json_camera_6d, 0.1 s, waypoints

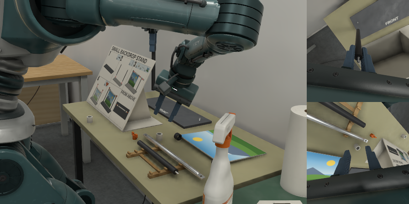R 32 33 1025, -31 75 59, -89 -45 11, 36. L -2 -218 1442, -2 95 30, -21 29 -93, 15. Base. Camera 465, 2 -95 -31
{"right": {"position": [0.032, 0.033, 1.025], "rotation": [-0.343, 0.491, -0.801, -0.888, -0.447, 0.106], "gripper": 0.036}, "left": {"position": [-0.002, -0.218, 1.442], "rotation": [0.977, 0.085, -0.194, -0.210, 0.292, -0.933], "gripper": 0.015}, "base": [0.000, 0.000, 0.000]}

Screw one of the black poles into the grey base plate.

{"right": {"position": [0.013, 0.079, 0.957], "rotation": [0.434, 0.517, -0.738, -0.889, 0.113, -0.443], "gripper": 0.036}, "left": {"position": [-0.008, -0.218, 1.449], "rotation": [0.987, 0.070, -0.145, -0.159, 0.296, -0.942], "gripper": 0.000}, "base": [0.000, 0.000, 0.000]}
